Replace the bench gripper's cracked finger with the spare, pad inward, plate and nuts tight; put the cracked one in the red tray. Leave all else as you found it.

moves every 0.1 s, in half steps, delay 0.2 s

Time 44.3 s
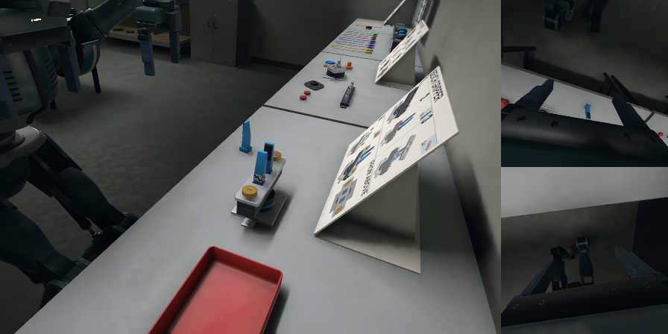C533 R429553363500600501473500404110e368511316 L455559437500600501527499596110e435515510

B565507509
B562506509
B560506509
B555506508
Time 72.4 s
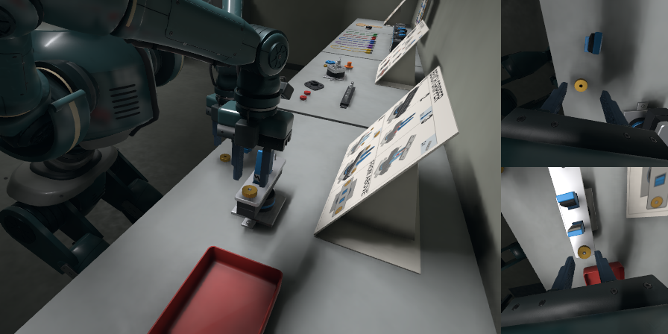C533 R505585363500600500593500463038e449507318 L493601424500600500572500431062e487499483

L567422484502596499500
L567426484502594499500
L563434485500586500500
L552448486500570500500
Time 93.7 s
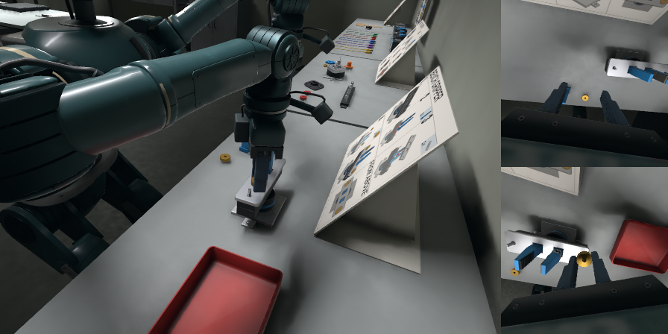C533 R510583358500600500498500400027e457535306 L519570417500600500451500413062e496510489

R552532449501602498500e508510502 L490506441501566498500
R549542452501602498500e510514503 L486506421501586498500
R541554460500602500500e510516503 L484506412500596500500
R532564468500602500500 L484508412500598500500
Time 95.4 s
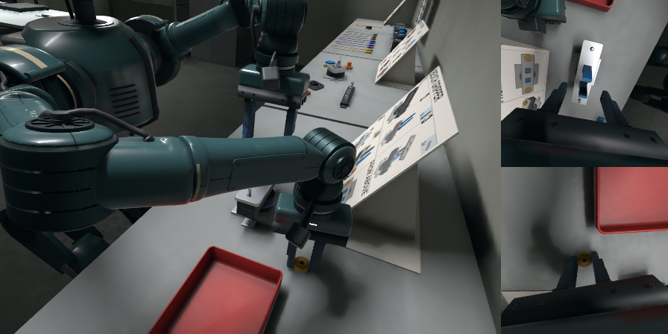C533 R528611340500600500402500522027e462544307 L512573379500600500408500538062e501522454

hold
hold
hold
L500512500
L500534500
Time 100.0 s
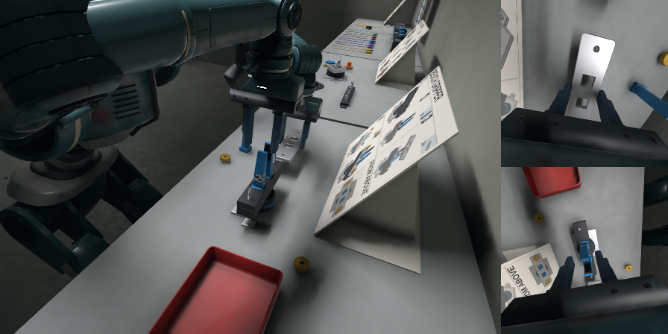C533 R509572374499600500407499538040e462521317 L533603431500600500408500538047e507538501

L500522500
L500512500
hold
hold
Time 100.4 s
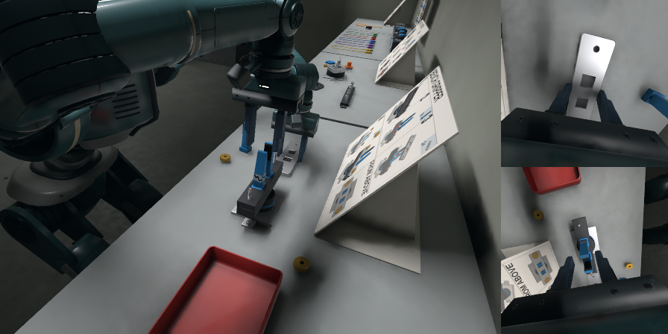C533 R510573374500600500407500538040e462521317 L533612431500600500408500538047e508542502

L500504500500500500519
hold
hold
hold
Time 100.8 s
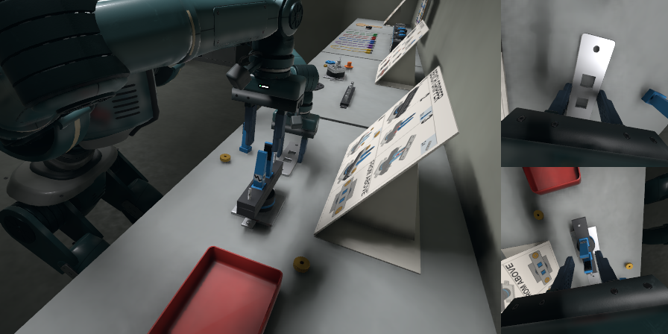C533 R510572374500600500407500538040e462521317 L533612431500600500408500538052e508542501

hold
hold
L496492501500494500478e496484499
L496468501500486500500e493476502
L485438502500464500500
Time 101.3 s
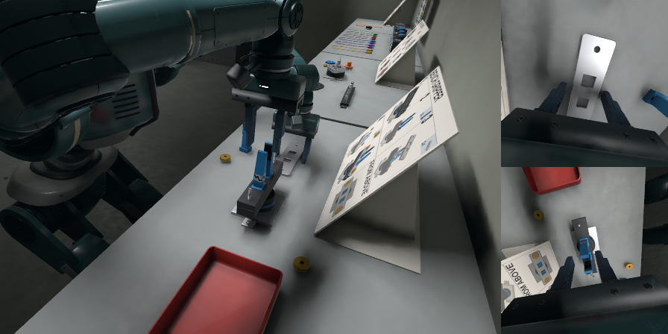C533 R510573374500600500407500538040e462521317 L533612431500600500408500538066e508542501

L465422506500430500500
L444420513500406500500
L426428518500396500500e465444534
L415440521500396500500e463448533
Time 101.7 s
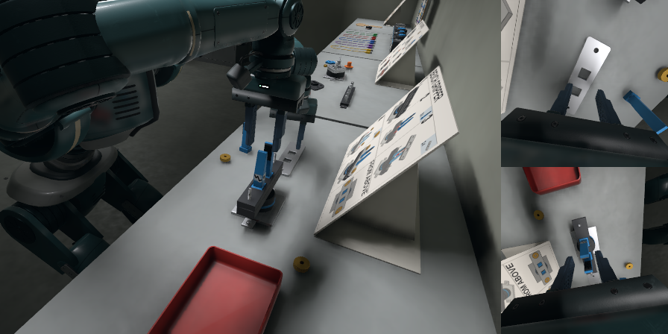C533 R510572374500600500407500538040e462522317 L529600432500600500400500509044e505535503

L411454520499402502500e461454532
L422472517499416502500
L444492515499438502500
L467502507499464502500
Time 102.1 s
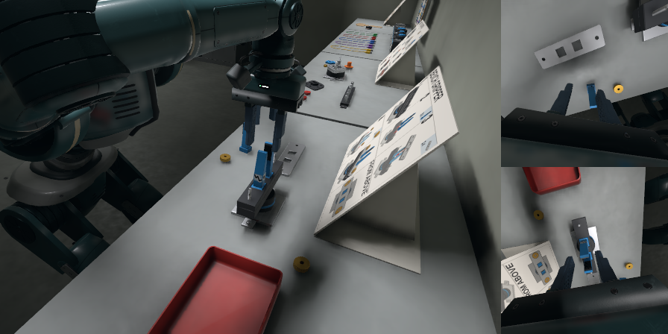C533 R510573374500600500407500538040e462521317 L512587436501600500423501436044e497523511

L487502502
hold
hold
R500520500 L499524502
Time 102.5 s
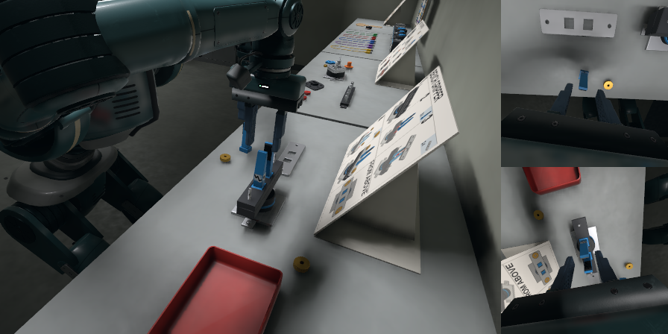C533 R510572374500600500407500538040e462522317 L503586439501600500446500416044e494521513

R501542498 L499546502500498500500
R502558499500502500500e504516493 L501562502
R502564499 L501568502
R500552500 L499556502
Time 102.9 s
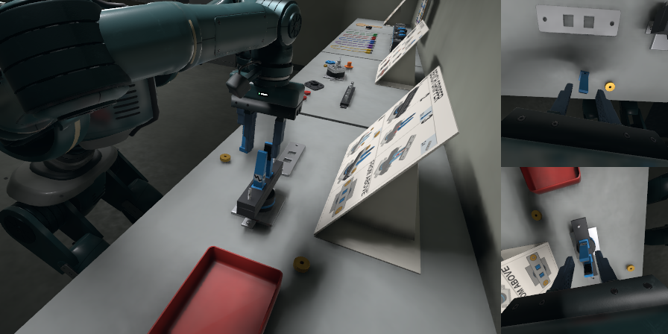C533 R510577374500600500407500538040e463523316 L503591439500600500447500415044e495523513

R500538500 L499542502
R500528500 L500532500
R500524500 L500526500
R500514500 L500516500
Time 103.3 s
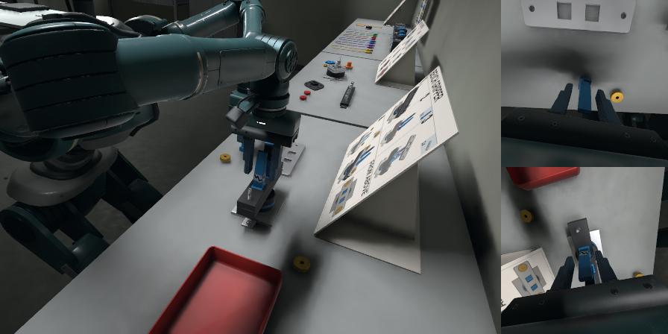C533 R510589374500600500408500539040e464527316 L503603439500600500447500415044e499528512

R500504500
hold
R500500500500500500460 L500498500500500500460
L500498500502500501460
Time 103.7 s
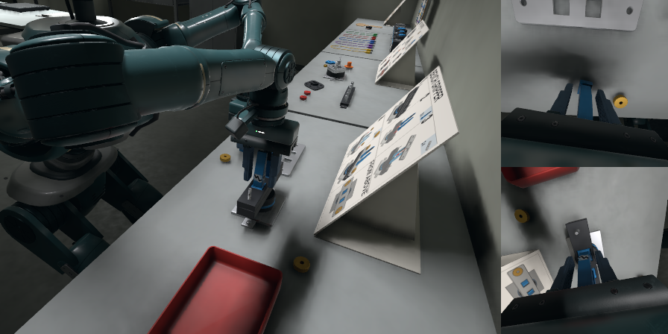C533 R510592374500600500408500539040e465529315 L503607439500600500447500415044e500530512

L502500501500500500460
Le498494499
hold
hold
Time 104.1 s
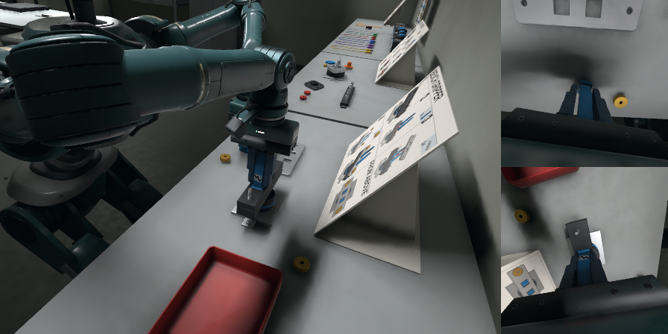C533 R510592374500600500408500539018e465529315 L503607439500600500447500415022e500529512

hold
hold
R501478498 L499474496500506500500
R501456498 L500446485500514500500
R499442489 L502426463502528501500
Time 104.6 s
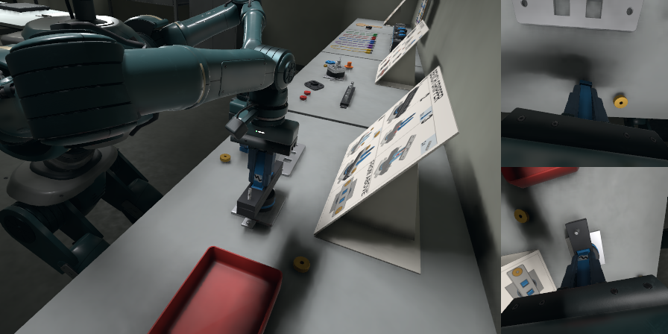C533 R510592374500600500408500538018e465529315 L503607439500600500447500415017e500529512

R493442473 L507414442502542501500
R487458432 L507408427500548500500
R478482396e433510439 L507410421500548500500
R475504380e423524434 L509414413500550500500
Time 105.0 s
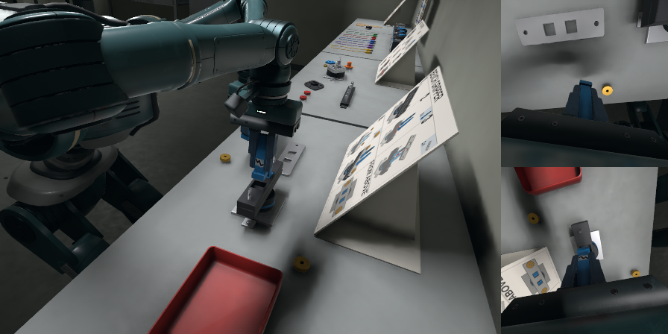C533 R510581371500600500408500539018e462525314 L504592432500600501430500428017e500523506

R473520378e424536438 L507418410500550500500
R475530380e426542445 L508426409500548500500
R474534382e426542453 L510430403498550499500
R475538384e432542463 L511442397498550499500
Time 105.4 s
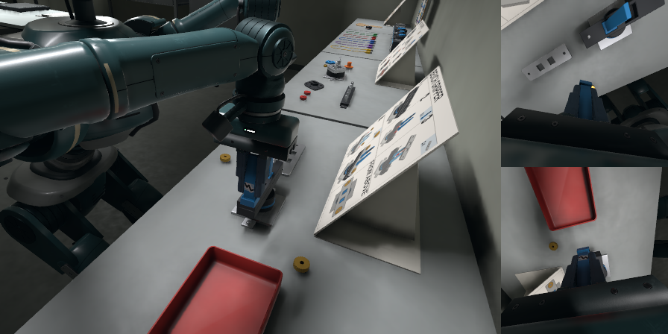C533 R504581346500600500408500539018e446530300 L506572413500600501409500459017e501517488

R478538389e439540472 L512458393500550500500
R482534413 L512498395501550498500
R486526440 L512538403499548498500
R494512471 L511572434499546498500
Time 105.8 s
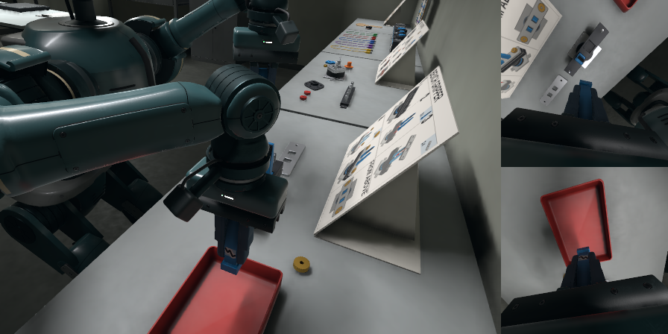C533 R499589321500600500408500538018e430540291 L508559390499600501400499497017e500515464

L508590467499540498500
R502498501 L505580489498528499500e516532496
L501556496500514500500
L500528500500504500500
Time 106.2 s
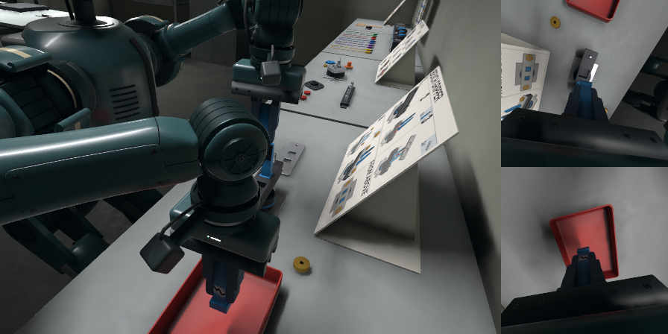C533 R496592313500600500408500538018e426543290 L509573375500600501405500532017e501524449

hold
hold
hold
R500528500 L500516500
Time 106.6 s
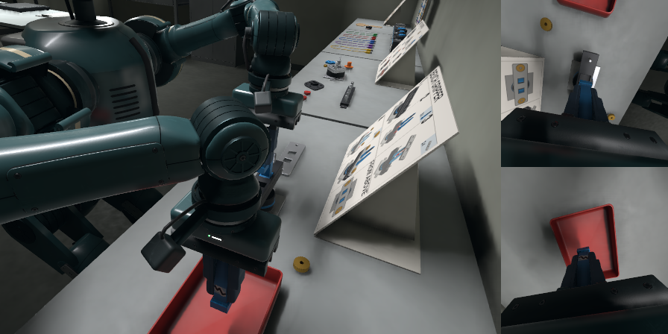C533 R497592313500600500408500538018e426543290 L509580374500600500408500538017e502527450

R500554500 L500532500
R500554500 L502536501500502500500
R500540500 L501530498
R499530502 L500524500
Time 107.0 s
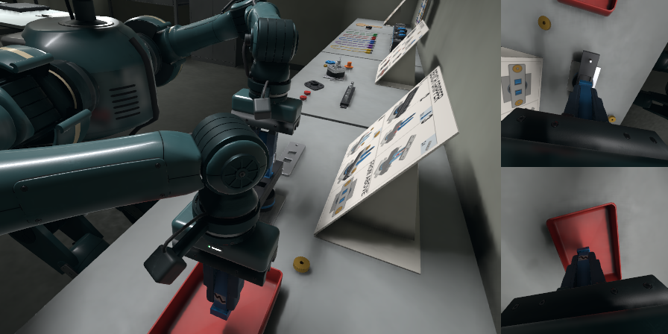C533 R497598313500600500408500538018e426545290 L509584374500600500407500538017e503529450

R500524500 L500518500
R500512500 L500516500
R500504500 L500518500
L500518500
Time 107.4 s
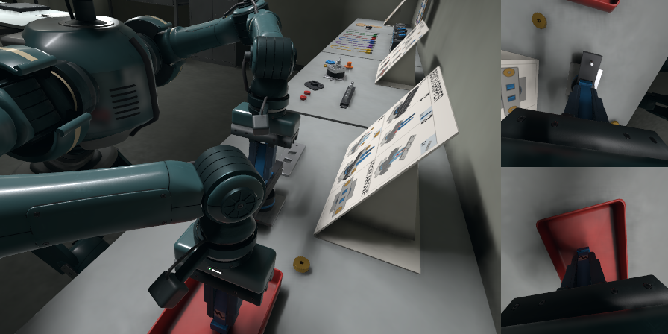C533 R497605313500600500408500539018e426547289 L509589374500600500408500539017e504531450

L500514500
L500508500
hold
hold
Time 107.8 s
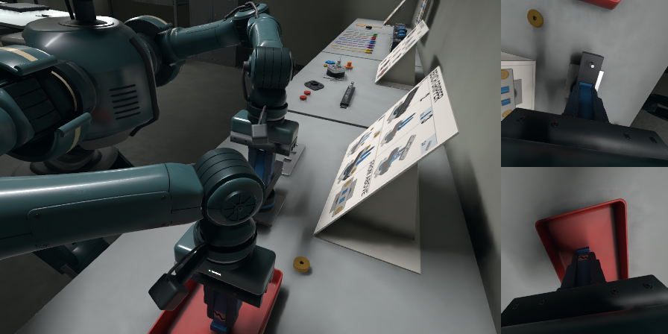C533 R497606313500600500408500539018e426547289 L509593374500600500408500539017e504533450

R500502500500500500527 L500504500500500500523
hold
hold
L500500500
